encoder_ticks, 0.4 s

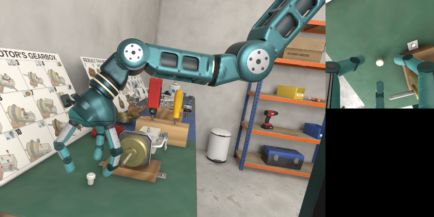R joints -14 25 66 17 -55 153, 566 146 852, 0 0 -100, -81 -58 0, 68, tips 0 -42 152, 36 21 152, -37 21 152. Torso joints 768. Camera 408 562 1077, 5 -98 -20, -99 -7 13
1892,2338,2803,2240,1420,3790,68,0,-42,152,36,21,152,-37,21,152,768

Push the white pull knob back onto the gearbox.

1891,2339,2796,2241,1428,3785,69,0,-43,152,36,21,152,-38,21,152,768
